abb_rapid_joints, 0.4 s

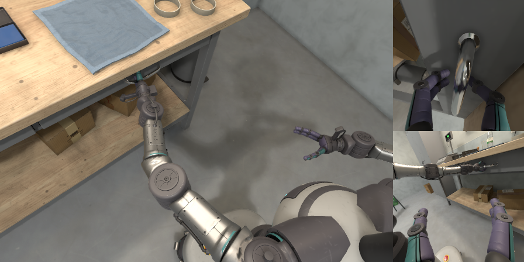R joints 126 98 26 139 -8 -24 -10, 239 -127 832, 35 93 -11, 91 -37 -18, 83, tips 0 -50 96, 8 49 97, -8 49 97. L joints 68 29 106 42 153 -10 -74, 612 253 795, 99 -4 -16, 16 6 99, 23, tips 0 16 95, 8 -18 97, -8 -18 97. Torso joints 165. Camera 98 375 1434, 38 -31 -87, -35 -92 18
T_ROB_R: MoveAbsJ [126.4,98.1,26.3,138.6,-7.9,-24.0,-10.4], vmax, fine, tool0;
T_ROB_R: g_MoveTo 83.2;
T_ROB_R: Set_thumb [0.0,-49.8,96.1];
T_ROB_R: Set_index [7.6,49.0,96.9];
T_ROB_R: Set_middle [-7.6,49.0,96.9];
T_ROB_L: MoveAbsJ [68.0,29.1,105.9,41.9,153.0,-9.5,-74.1], vmax, fine, tool0;
T_ROB_L: g_MoveTo 22.8;
T_ROB_L: Set_thumb [0.0,16.5,94.8];
T_ROB_L: Set_index [7.6,-17.6,96.9];
T_ROB_L: Set_middle [-7.6,-17.6,96.7];
Set_torso [165.0];

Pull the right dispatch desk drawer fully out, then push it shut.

T_ROB_R: MoveAbsJ [126.3,98.2,26.4,138.6,-8.0,-23.9,-10.3], vmax, fine, tool0;
T_ROB_L: MoveAbsJ [68.9,33.0,101.5,48.7,157.1,-13.4,-74.1], vmax, fine, tool0;
T_ROB_L: g_MoveTo 31.1;
T_ROB_L: Set_thumb [0.0,23.6,96.8];
T_ROB_L: Set_index [7.6,-21.1,97.0];
T_ROB_L: Set_middle [-7.6,-21.1,96.7];
